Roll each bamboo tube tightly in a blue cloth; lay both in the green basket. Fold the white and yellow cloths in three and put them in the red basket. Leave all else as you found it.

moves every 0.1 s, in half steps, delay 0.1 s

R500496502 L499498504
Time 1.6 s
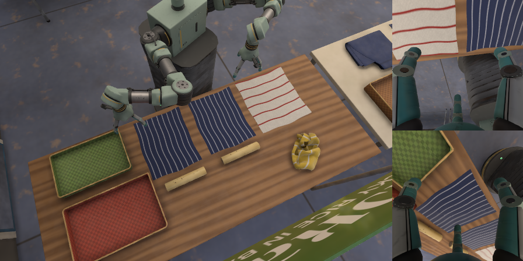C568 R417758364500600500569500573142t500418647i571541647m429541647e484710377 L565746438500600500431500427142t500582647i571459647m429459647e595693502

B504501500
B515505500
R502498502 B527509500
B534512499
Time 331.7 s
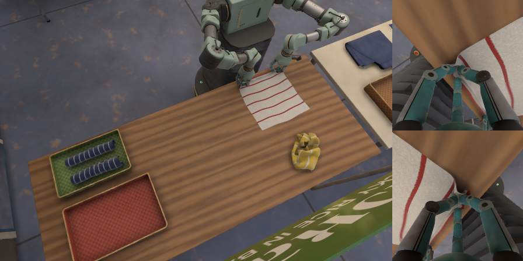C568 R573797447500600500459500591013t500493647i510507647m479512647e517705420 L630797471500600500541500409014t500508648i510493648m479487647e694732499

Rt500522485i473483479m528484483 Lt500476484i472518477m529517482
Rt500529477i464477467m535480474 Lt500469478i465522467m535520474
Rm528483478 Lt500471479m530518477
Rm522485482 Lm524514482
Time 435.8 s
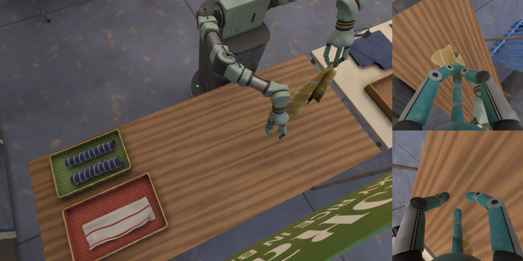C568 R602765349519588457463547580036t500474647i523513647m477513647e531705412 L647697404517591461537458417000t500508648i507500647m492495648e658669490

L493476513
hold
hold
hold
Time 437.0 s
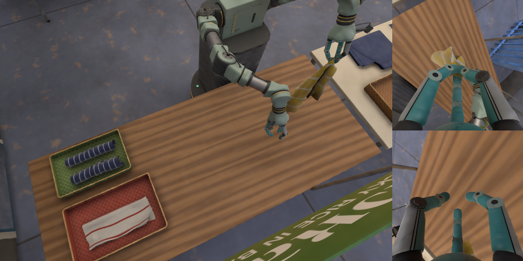C568 R602765349519588457463547580036t500474647i523513647m477513647e531705412 L646692406517591461537458417000t500508648i507500647m492495648e656666491

hold
hold
hold
hold
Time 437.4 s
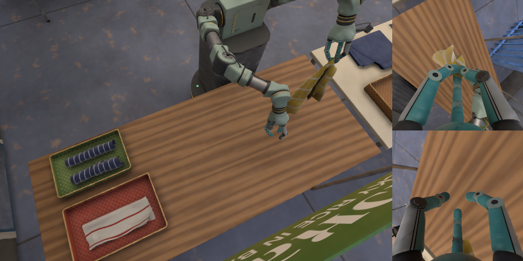C568 R602765349519588457463547580036t500474647i523513647m477513647e531705412 L646692406517591461537458417000t500508648i507500647m492495648e656666491

hold
hold
hold
hold
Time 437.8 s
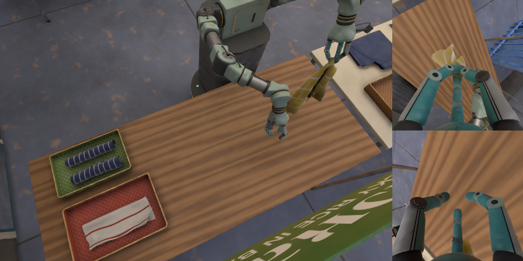C568 R602765349519588457463547580036t500474647i523513647m477513647e531705412 L646692406517591461537458417000t500508648i507500647m492495648e656666491

hold
hold
hold
hold
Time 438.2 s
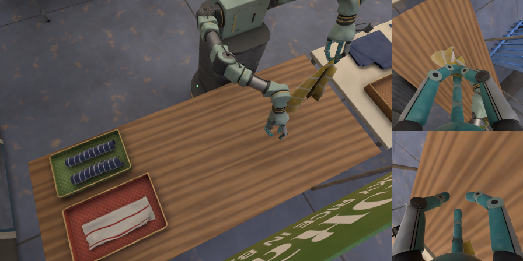C568 R602765349519588457463547580036t500474647i523513647m477513647e531705412 L646692406517591461537458417000t500508648i507500647m492495648e656666491

hold
hold
hold
hold
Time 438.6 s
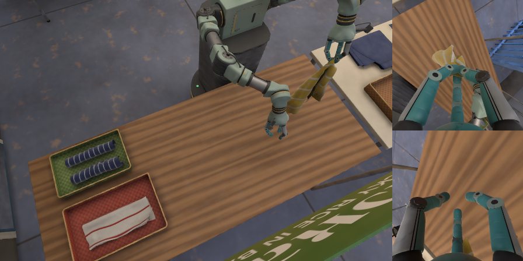C568 R602765349519588457463547580036t500474647i523513647m477513647e531705412 L646692406517591461537458417000t500508648i507500647m492495648e656666491

hold
hold
hold
hold
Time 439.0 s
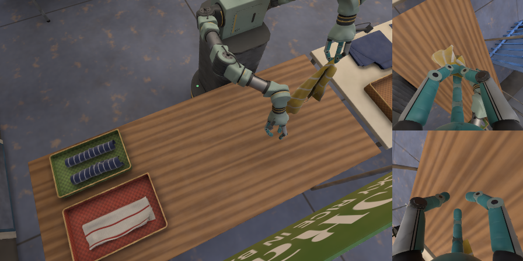C568 R602765349519588457463547580036t500474647i523513647m477513647e531705412 L646692406517591461537458417000t500508648i507500647m492495648e656666491

hold
hold
hold
R498494510502500498500t500497500i502501500m497502500 L497498504500504500500
R497488516503500494500t500496500i503502500 L495498505500510500500
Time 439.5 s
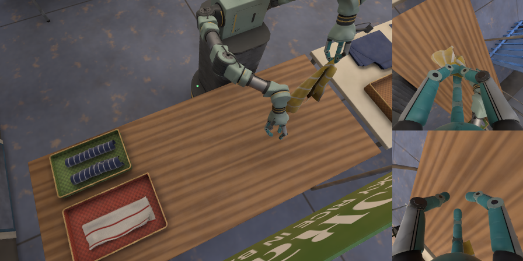C568 R602765349519588457463547580036t500474647i523513647m477513647e531705412 L646692406517591461537458417000t500508648i507500647m492495648e656666491

R495482526506498491500 L493496507500518500500
R492478531509498487500 L490496508500524500500
R493476535511498486500 L488496508500530500500
R491474537513498484500 L488496508500534500500
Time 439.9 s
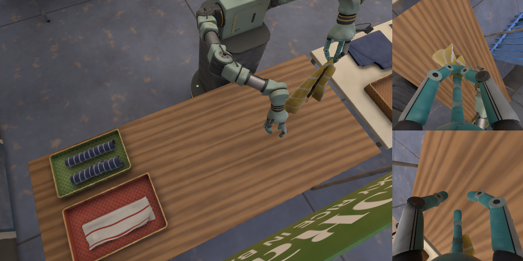C568 R602763352523588459464547581043t500470647i526515647m475515647e527704412 L645692406514591460531458415000t500508648i507500647m492495648e657666492

R493472539513498484500 L488496508500536502500
R492472541513498484500 L488496508500536502500
R492472543513498484500 L488496508500534502500
R494472544513498484500 L488496508500534500500
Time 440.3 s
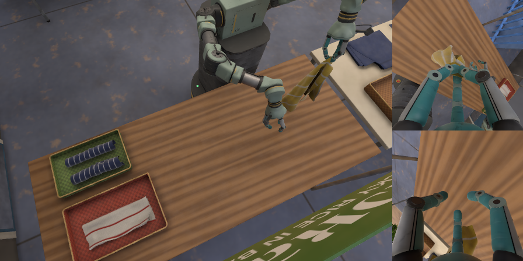C568 R601759359532589466468544584044t500470647i526515647m474515647e520703411 L643692407505591458513458410000t500508648i507500647m492495648e660668493

R492472543513498484500 L488494508498534500500
R492472541513498484500 L488496508498536500500
R492472541514498482500 L488496508500536500500
R492472541514498482500 L488496510500536500500
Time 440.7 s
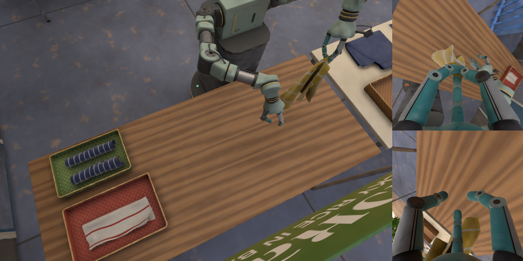C568 R600755365540588473471540587044t500470647i526515647m474515647e513701411 L641691408498591458496458410000t500508648i507500647m492495648e662669493

R494472544514496482500e465498502 L488496508500534500500
R492472541513496484500 L488496508500534500500
R492472543511496484500 L488496508500534500500
R492472541513498484500 L488496508500536500500
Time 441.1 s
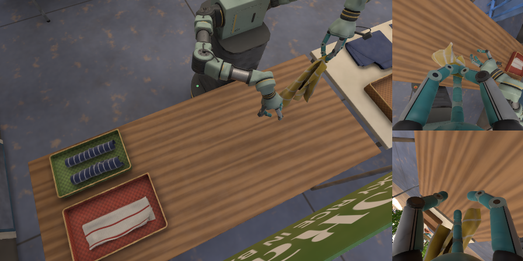C568 R599751372548585479473537589044t500470647i526515647m474515647e507701412 L639691409490591459479458412000t500507648i507500647m492495648e663670493

R494472542513498484500 L488496508500536500500
R494472542513498484500 L486496508500536502500
R494472542513498484500 L486496508500534502500
R492474541513498484500 L486496508500534500500
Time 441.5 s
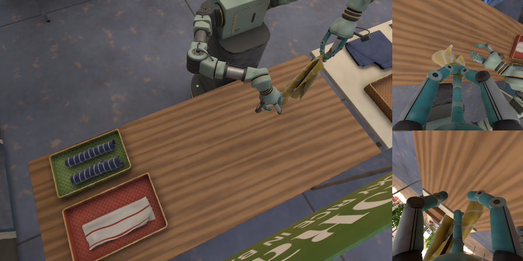C568 R599747378556582486475533591044t500470647i526515647m474515647e501701412 L637691410482591462462458418000t500507648i507500647m492495648e663670493

R492474541514498482500 L488496508500534500500
R492474543514498482500 L488496508498536500500
R494474544514498482500 L488496508500536500500
R494472544511496484500 L488496508500536500500
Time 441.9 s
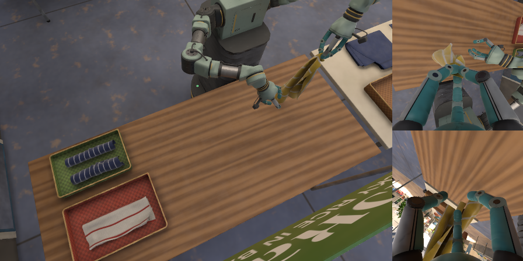C568 R598743384563577492477529593044t500470647i526515647m474515647e495702413 L635690410475591466447458426000t500507648i507500647m492495648e663671491

R494474542513496484500 L488496508500534500500
R494474542513496484500 L488496508500534500500
R494474542513498484500e475508505 L488496508498534500500
R494472542513498484500 L486496508500534500500
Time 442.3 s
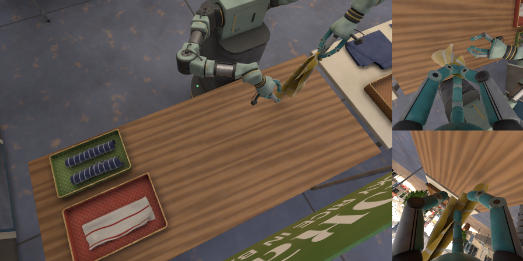C568 R597739391570572498478524594044t500470647i526515647m474515647e490704414 L633690411469591471434458437000t500507648i507500647m492495648e661671490

R494472542511498484500 L486496508500536500500
R494472542511498484500 L486496508500534500500
R495476540511498484500 L488496508500532500500
R493478535511498486500 L488496508500530500500
